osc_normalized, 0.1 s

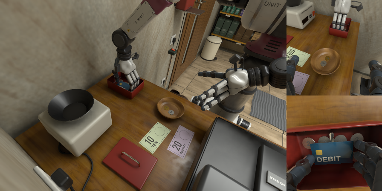R 446 -491 32, 0 0 -100, -2 100 0, 74, tips 0 -47 145, 23 45 147, 0 45 147, -23 45 147. L 390 -168 163, 23 -83 -50, -96 -27 -1, 126, tips 0 76 145, 23 -103 129, 0 -74 147, -23 -103 129. Camera 876 -125 517, -61 -36 -71, -57 82 7

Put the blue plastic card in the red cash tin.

[-0.005, 0.004, 0.081, 0.000, 0.000, 0.000, -0.18, 0.000, 0.000, 0.000, 0.000, 0.000, 0.000, 0.000, 0.000, 0.000, 0.000, 0.000, 0.000, 0.000, 0.000, 0.000, 0.000, 0.000, 0.000, -1.00, 0.000, 0.000, 0.000, 0.000, 0.000, 0.000, 0.000, 0.000, 0.000, 0.000, 0.000, 0.000]
